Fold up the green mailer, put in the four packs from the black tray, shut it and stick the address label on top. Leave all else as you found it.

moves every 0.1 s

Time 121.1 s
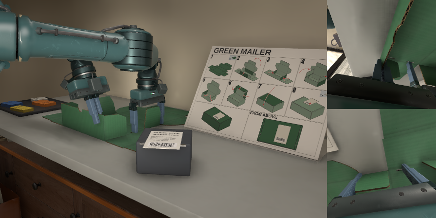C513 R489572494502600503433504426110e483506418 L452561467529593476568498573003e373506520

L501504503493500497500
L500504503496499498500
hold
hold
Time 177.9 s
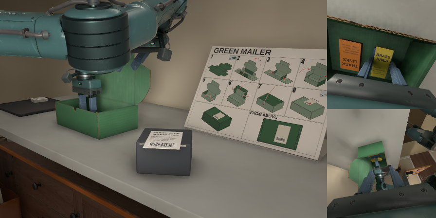C513 R475520453449570549430500428044e476499359 L435568509500600500429500570052e362497523

L500500500
hold
hold
Re500499500 L500473500e498483501
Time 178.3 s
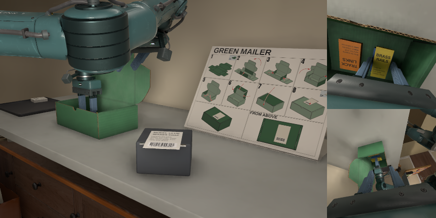C513 R475520453449570549430500428044e476499359 L434567509500600500428500570053e362497523

L498448501e494471503
L491443508500501500500e487470506
L480458516500501500500e476478511
L467476529500501500500e463488517
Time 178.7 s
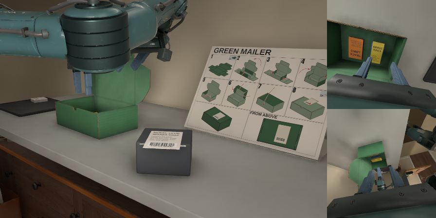C513 R475520453449570549430500428044e476499358 L429546514501600500429500570053e356486525

L456490537500501500500e453496520
L450498542500501500500e449498518
L449498543500502500500
L450498543
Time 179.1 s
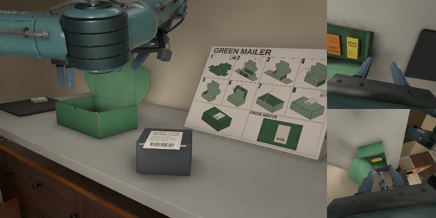C513 R475520453449570549430500428044e476499359 L408545532501600500431501572053e335485533

L452498544500501501500
L455500548501502501500e461502503
L459500552e468502501
L461500554501502500500e475502500
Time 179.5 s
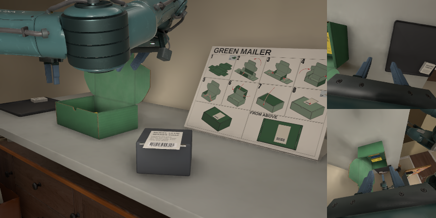C513 R475520453449570549430500428044e476499359 L390544553500600500432500574053e318486535

L462501554500502500500e479503499
L462500554500502500500e485503499
L462500554501502500500e491503500
L463502554501502500500e496505500
